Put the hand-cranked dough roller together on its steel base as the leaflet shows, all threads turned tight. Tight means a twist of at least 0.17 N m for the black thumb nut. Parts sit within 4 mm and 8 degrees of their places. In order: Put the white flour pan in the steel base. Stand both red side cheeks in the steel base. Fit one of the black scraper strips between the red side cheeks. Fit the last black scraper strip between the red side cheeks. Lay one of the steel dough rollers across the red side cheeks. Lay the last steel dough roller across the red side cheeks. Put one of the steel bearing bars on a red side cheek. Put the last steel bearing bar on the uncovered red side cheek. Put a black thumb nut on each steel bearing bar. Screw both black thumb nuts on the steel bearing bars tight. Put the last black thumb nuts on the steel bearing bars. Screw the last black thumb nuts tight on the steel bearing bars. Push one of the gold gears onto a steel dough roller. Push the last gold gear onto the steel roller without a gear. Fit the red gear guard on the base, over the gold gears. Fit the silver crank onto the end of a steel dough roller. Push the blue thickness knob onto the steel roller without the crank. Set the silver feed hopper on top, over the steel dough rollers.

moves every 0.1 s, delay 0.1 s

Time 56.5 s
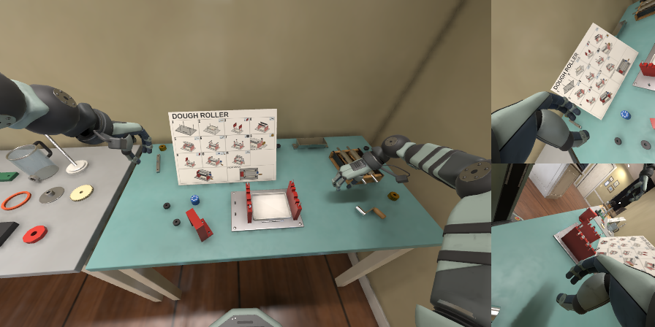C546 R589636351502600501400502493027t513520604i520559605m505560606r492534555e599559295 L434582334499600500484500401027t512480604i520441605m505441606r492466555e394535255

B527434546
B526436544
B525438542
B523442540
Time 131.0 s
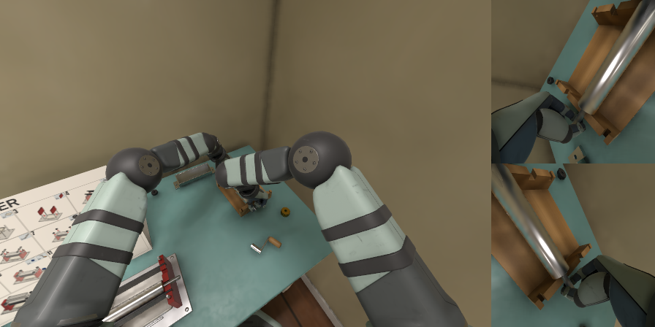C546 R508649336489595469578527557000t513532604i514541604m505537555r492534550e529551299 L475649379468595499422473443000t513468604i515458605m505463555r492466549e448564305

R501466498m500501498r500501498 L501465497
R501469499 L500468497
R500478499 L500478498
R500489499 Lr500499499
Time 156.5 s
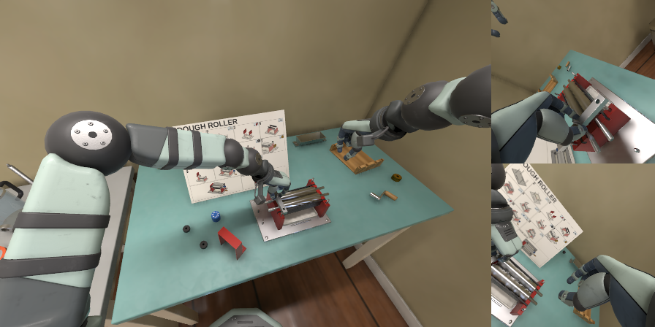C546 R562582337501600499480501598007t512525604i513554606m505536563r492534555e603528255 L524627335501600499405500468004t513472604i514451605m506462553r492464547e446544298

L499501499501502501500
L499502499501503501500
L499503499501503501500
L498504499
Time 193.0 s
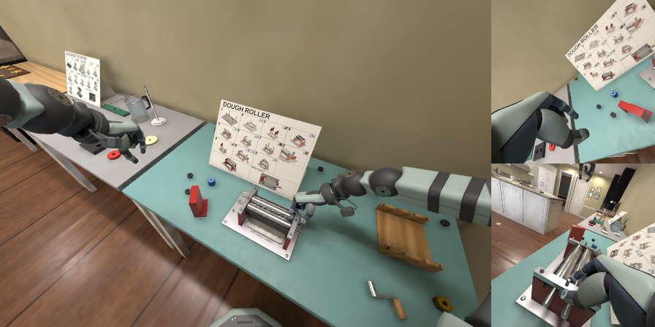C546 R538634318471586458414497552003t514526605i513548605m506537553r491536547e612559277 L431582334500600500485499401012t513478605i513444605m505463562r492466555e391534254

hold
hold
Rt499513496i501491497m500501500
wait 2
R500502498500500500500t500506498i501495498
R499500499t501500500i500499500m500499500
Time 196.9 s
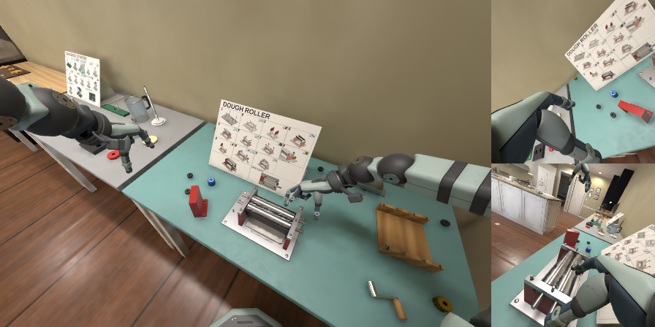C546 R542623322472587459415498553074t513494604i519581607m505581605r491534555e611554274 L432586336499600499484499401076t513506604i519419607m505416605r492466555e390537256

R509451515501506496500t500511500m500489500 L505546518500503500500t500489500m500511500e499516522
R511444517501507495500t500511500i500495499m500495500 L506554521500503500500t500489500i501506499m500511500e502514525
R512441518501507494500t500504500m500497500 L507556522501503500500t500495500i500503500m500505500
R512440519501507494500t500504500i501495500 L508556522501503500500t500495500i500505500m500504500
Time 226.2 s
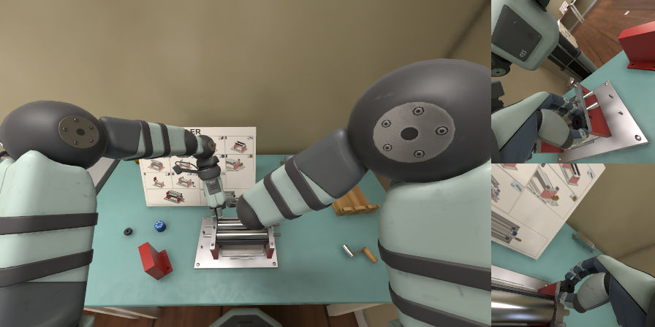C546 R518630323501600499532501595022t512522604i520556606m504557605r491536547e539522281 L476630322500600500447500585023t512478604i520443606m506443606r491464547e433539294

R502499498500453500500t500497500e567503512 L500499499500453500500t500502500
R503500499501454500500m501500500r500499504 L501499499500454500500r500501504
R503500499501457500500r500498505e569515506 L502499499500457499500i500500499m500500499
R502500499500455500500t500501500r500498506e552512498 L501499499501456500500i500501499r501501504
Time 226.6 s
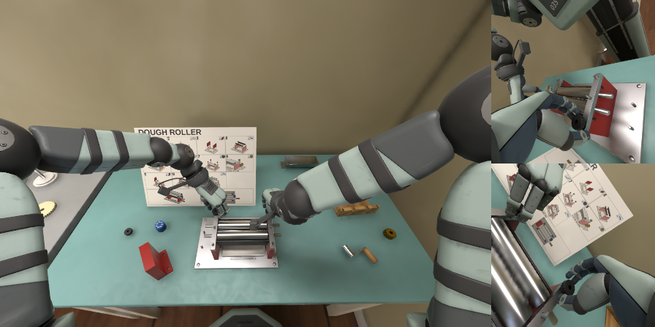C546 R518630323501600499467501594028t512519604i520559606m505559605r491535549e567525285 L475630322499600500406500535029t513481604i520440606m506440606r491465549e414541288

R501499499500451499500r500499505e540512497 L501499498501452500500m500501500r501501505
R500498499500447500500 L500499498501448500500
R500499499500444500500r500500502 L500499498500445500500r500501504
R501500500500444500500 L501499499500444500500
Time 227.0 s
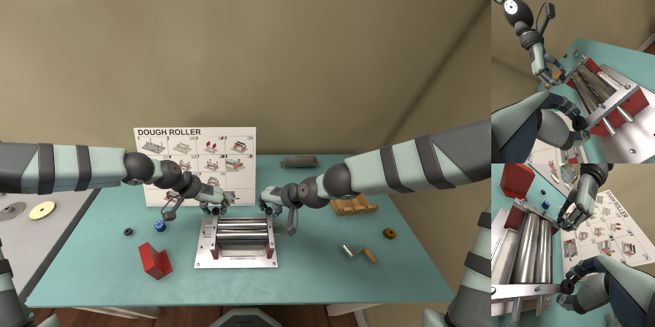C546 R518630323501600499414501551027t512520604i520559606m505559605r491534554e581531285 L476630322499600500406499466028t513481604i520441605m506441606r492466554e406539281

R501500501500447500500r500500501 L501499500501448500500
R500499500500452500500 L501499500501452500500
R500499499500455500500 L500499499501455499500
R500500498500456500500 L500499499501456499500e564479508
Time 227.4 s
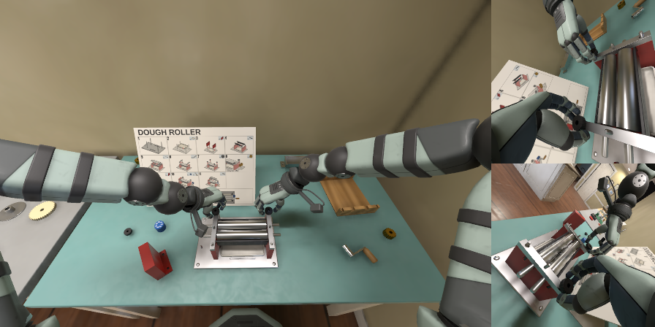C546 R518630323501600500402501479027t512520604i520559606m505559605r491534555e575535291 L476630322498600499453499412027t513481604i520441605m506441606r492466556e422530282

R500500498500457500500 L501499499500457500500
R499500498500455500500 L501499499500454500500
R499500499500452500500 L500499499501451500500
R500500498500448499500 L500499499501447500500
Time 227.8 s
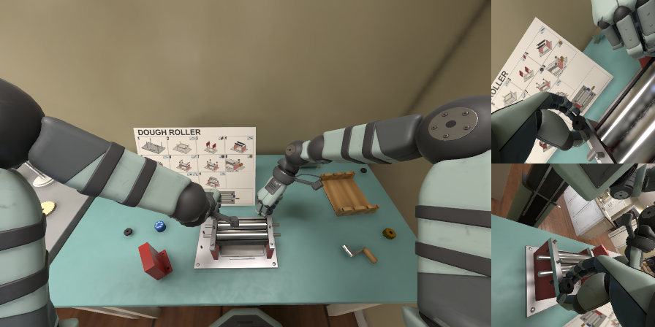C546 R518630323499600500434500425027t512520604i520559606m505559605r491534556e560537297 L475630322498600499515499401027t513481604i520441605m506441606r492466556e450524283

R499499498500446499500 L500499499501445499500
R498499498500460499500 L499500498501459499500
R498499499500481500500 L499500498500480500500
hold
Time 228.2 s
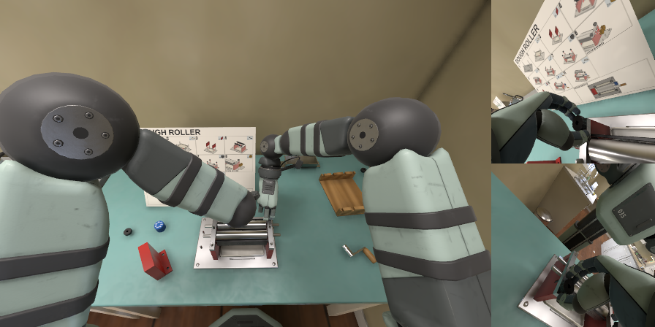C546 R518630323500600500492500400027t512520604i520559606m505559605r491534556e543538297 L475630322499600500571500429027t513481604i520441605m506441606r492466556e464528283

L501499499500500500500
R501500498
L500500499
hold
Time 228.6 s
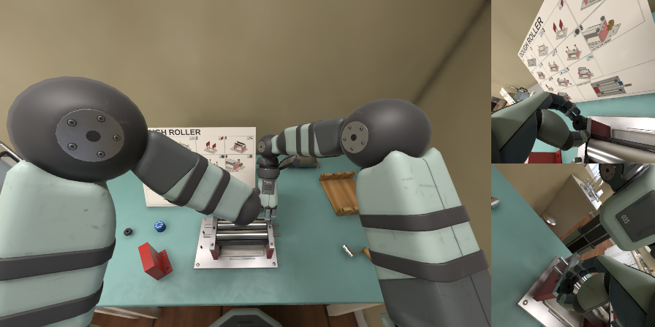C546 R518630323499600500493500400027t512520604i520559606m505559605r491534556e543538297 L475630322499600499572500431027t513481604i520441605m506441606r492466556e464528283

hold
hold
L499500499
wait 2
R500499499500502500500i500498500m500499500 L500499499500502500500t500499500m500502500
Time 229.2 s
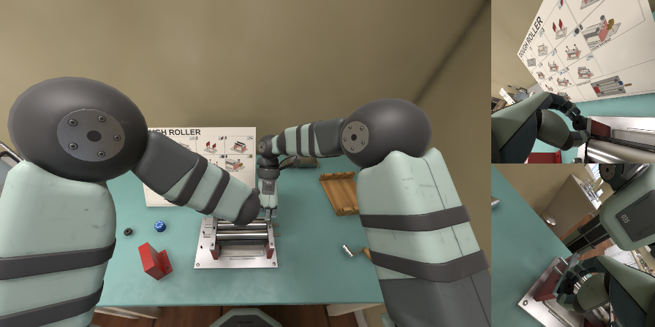C546 R518630323499600500493500400027t512520604i520559606m505559605r491534556e543538297 L475630322499600499572500430027t513481604i520441605m506441606r492466556e464528283

R500499500500505499500t500504500i500495500m500496500 L500498499500505500500t500496500i500503501m500505500e494501502
R500500499500512500500t500505500i500494500m500495500 L500498499500512500500t500495500i500504501m500506500
R499500499501520500500i500495500m500495500 L499500498500520500500t500495500i500505500m500505500
R500499499500531500500t500502500i499499500m500498500 L500500499500531500500t500500499m500501500
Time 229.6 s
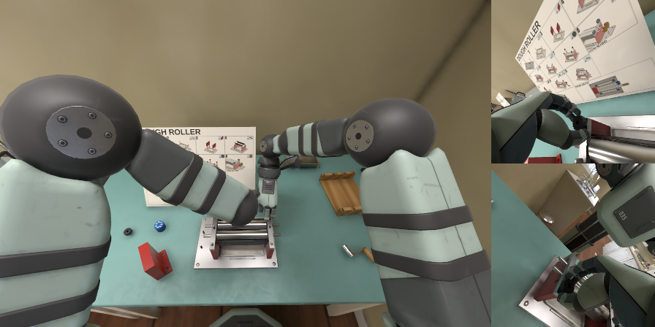C546 R518630323500600500481500402020t512522605i521555606m505556605r491534556e548538297 L475629322499600499563500422021t513478605i520443606m506445606r492466556e461526283

R500499499500540500500t502515495i498492497m500493497r500500499 L500500499500540500500t501487496i499507498m499507497r500500499
R500499500500546501500t504529488i497485494m499487493r500500497 L500500499500545500500t502475490i498512496m499512494r500500497
R500499500500546501500t505534483i497481492m499483491 L500500498500546500500t503467485i497517494m499517491
R500498499500545500500t505532484m499484492e541496488 L500500499500546500500t502473489i498514495m500514494
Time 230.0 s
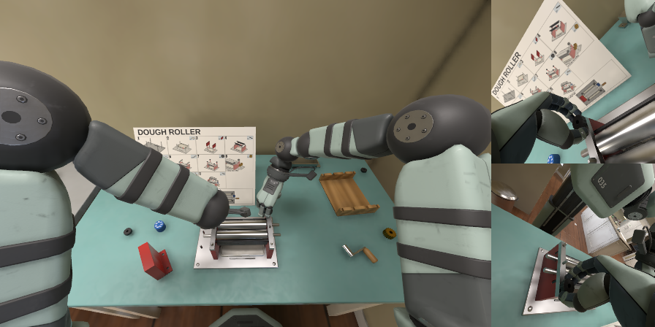C546 R518630323500600500430500428016t512525604i520554605m505554605r491534554e565536295 L475630322498600499511500401017t513475604i520446605m505447605r492466554e442525283

R499498499500544500500t505533483i497480492m500483492r500500498 L500499499500544500500m500514494r500500498
R499498499501543500500t505531485i497481493m500484493r500500498 L500500499500543500500t502475490i498513495m500513494r500500498
R500498499501545500500t504529487i498482494m500486494r500500498 L500500499499546500500t501477492i498511497m499512495r500500498e450517492
R500498499500549500500t503527489i498485495m500488495r500500498 L500500499500550500500t501480493i498509497m499511496r500500498e468512492
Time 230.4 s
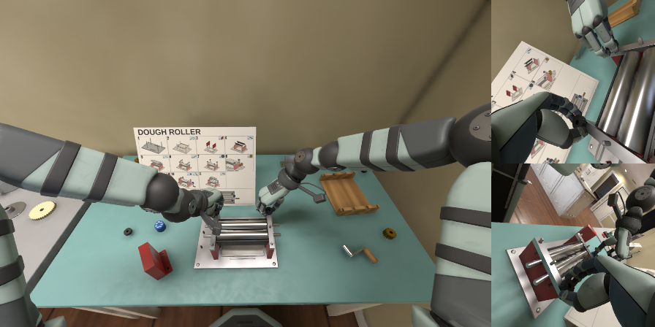C546 R518630323501600500401501484016t512525604i519554605m504553605r491534551e578534289 L475630322499600500450499413016t513475604i521446605m506447605r492466551e416531281

R500499499500553500500t502523491i499487496m501490496r500500498 L500500499500554500500t502479492i498510497m499511495r500500498
R500499499500555500500t502519493i498489496m501492496r500501498 L500500500500557500500t502478492r500500498
R500499500501555500500t503515495i498491497m500493497r500501498 L500500500500556500500t502477491i498511496r500499498
R500499500501552500500t503512497i498493498m499494498r500501498e469484498 L500500500500552500500t501478492
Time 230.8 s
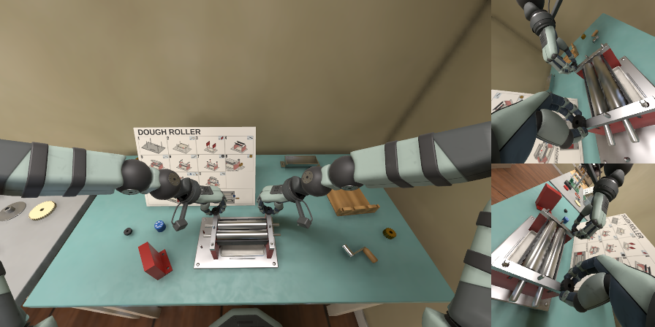C546 R518630323501600499417502556016t511525604i521553605m506555605r491534549e577528284 L475630322499600500404499472016t513475604i521446605m504447605r492466549e411536282

R500499499501549500500t504512497e457486502 L500500499500550500500
R500499499500546500500t504515495i498492497m500493497r500501499 L500500499500547500500
R499499499500545500500t503517495i498490497m500492497 L500500499500545500500t501479492r500499499
R499499499501547500500t503518494 L499500499500546500500
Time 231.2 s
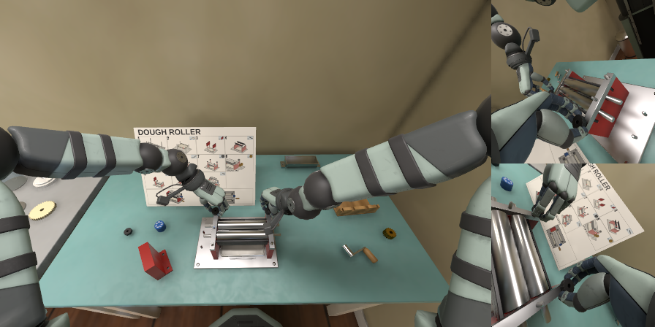C546 R518630323501600498472502596017t512524604i521554605m505554605r491536547e555522283 L475630322500600500409500541016t513475604i521446605m504447605r492465548e422538290

R499499499501550500500t503522492i497488496m499490496 L500500499500549501500
R499499500500553501500t504523491i497487495m499489495e445508495 L500500499500552501500t501478491m500512495r500499499
R499499500500556501500e464517507 L500500499500555501500t501477491i497513496m500513495
R500499499500548500500i498488496 L500500499500546501500t501476490m500513494
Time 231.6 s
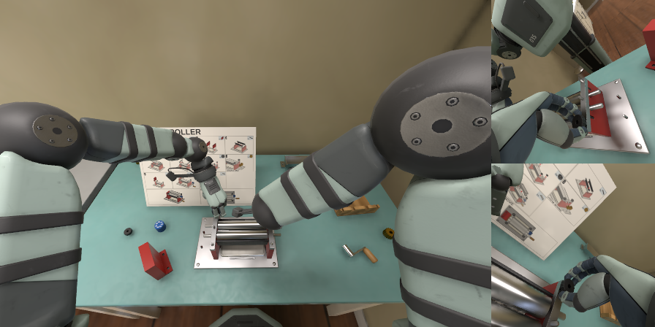C546 R518630323500600499542501591016t512524604i520553605m504554605r491536547e532524281 L476630323501600500458500591016t513475604i521446605m504446605r492464547e445539295

R500499499500528500500e490512508 L500499499500526501500
Lt501479492i498512496m501512495
Lt501481493i499511496m501511495
Rt504521492m501491496 Lt501484495i499509497m501510496
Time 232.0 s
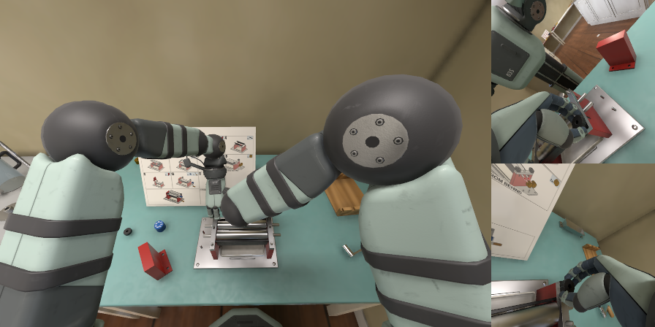C546 R518630323500600499570501571016t512525604i520554605m504554605r491536547e529527282 L475630323500600500490500600017t512475604i520445605m505446605r492464546e453538295

Lt501481494i499510497
Lt502479492i498511497m500512495
R499499499500499500500t502512497i499493498m500495498 Lt501488496i499506498m500507497
R499499499500497500500t500501500i500499500m499499500 L499500499500497500500t500499500i500501500m500501500
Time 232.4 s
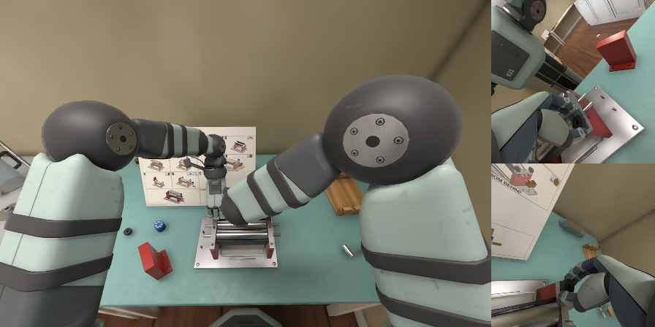C546 R518630323500600499570501571017t512524604i520554605m505554605r491536547e529527282 L475630323500600500490500600017t512475604i520446605m506446605r492464546e453538295

R499499499500493500500t500499500i500501500m499500500 L499500499500492500500t500501500i500499500m499500500
R499499499500486500500m499501500 L499500499501484500500m500499500
R499499499500475500500t500500499i500501500 L499500499501475500500t501500500i500499500
R499499499500464500500t500499500i500501500m500501500 L499500499500464500500t501501500i500499500m500499500
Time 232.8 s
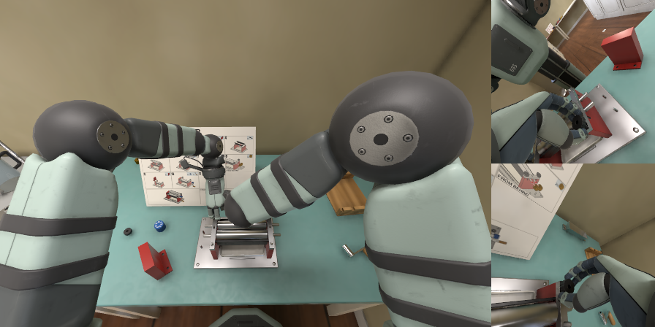C546 R518630323500600499558501581020t512522604i520555606m504556605r491536547e532525282 L475630323500600500474500597021t511477604i521444605m505444606r492464546e446538295

R500500499500457500500t500496500i500504500m500504500 L500500499500457499500t501504500i500496500m500497500
R501500498500453500500 L500500499500453499500m500497499
R502500498501453500500 L500499499500453500500t500502500i500498500m500498499e450501487
R502500498501454500500t500499500m501500500r500499503 L501499499500455500500m500500499
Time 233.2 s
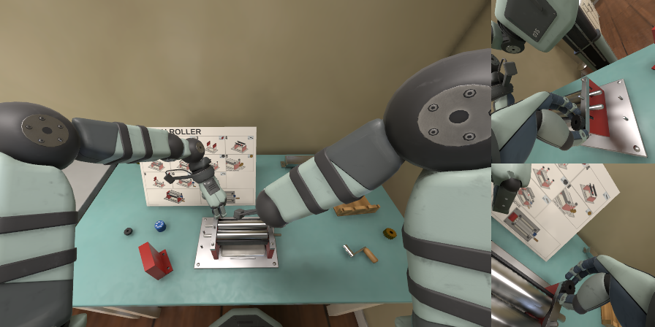C546 R518630323501600499501501600027t512519604i520559606m504559605r491536547e552522283 L475630322500600500423500564027t512480604i521441605m506440605r492464546e426538291

R502500499500456500500r500498505 L501499499500456500500i500501500m500501500
R502500499500455500500t500501500r500498506e558514500 L501499499500456500500
R502499499500452500500r500499505e543512497 L501499498501453500500r500501502
R501498499500448500500r500500504 L501499498501449500500r500501504
